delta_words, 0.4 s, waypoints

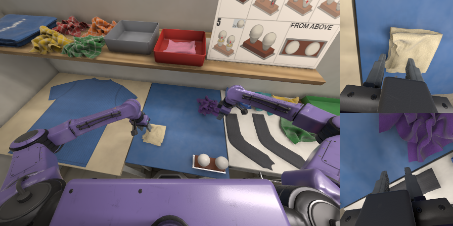R 327 627 381, 0 100 0, 52 0 86, 34. L -147 634 294, 16 99 -2, 97 -16 -19, 43. Base. Head 0 57. Camera 695, 0 84 54, 100 0 0

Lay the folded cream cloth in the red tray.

R right 0 L right 7 down 5 near 1 tipaway 2 tipleft 9 B500500500 E501500
